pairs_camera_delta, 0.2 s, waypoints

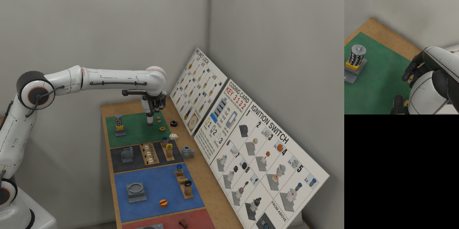R -101 26 1478, 0 86 51, -11 -51 85, 22, tips 24 36 154, 24 97 157, 9 62 105, -14 56 92, -31 57 82. Base. Camera 800, -1 -87 -49

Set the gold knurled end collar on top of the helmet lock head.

position x=+42 y=+14 z=+9 rotation rx=+0.3 ry=+0.8 rz=-0.1 grip=+1 thumb thumb_x=+0 thumb_y=-1 thumb_z=+0 index index_x=+0 index_y=+0 index_z=+0 middle middle_x=+0 middle_y=+0 middle_z=+0 ring ring_x=+0 ring_y=+1 ring_z=+1 little little_x=+0 little_y=+0 little_z=+1 | base forward=+0 left=+0 turn_left=+0.0
